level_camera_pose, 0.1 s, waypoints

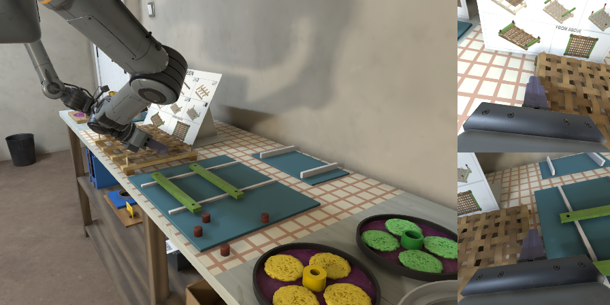R -209 353 1033, 69 57 44, 55 -1 -83, 0. L -416 352 1341, 68 57 46, 56 1 -83, 0. Base. Camera 418, 0 33 94, 100 0 0
R448588508569557544555499417000 L396588585568557546556501417000 B500500500

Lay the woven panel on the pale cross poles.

R447589509568557545556500417000 L396590585569557545555500417000
